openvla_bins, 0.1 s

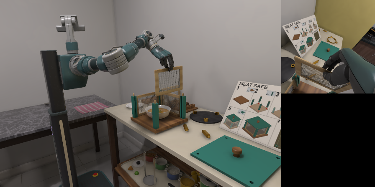R 163 -142 1014, 33 88 35, 54 12 -83, 1, tips 15 37 124, 24 53 125, 6 53 126, -10 42 56, -22 41 51. Base. Camera 476, -5 -97 -24

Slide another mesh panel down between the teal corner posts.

128 129 128 127 128 128 1 128 128 128 128 128 128 128 128 128 128 128 128 128 128 128 128 128 128
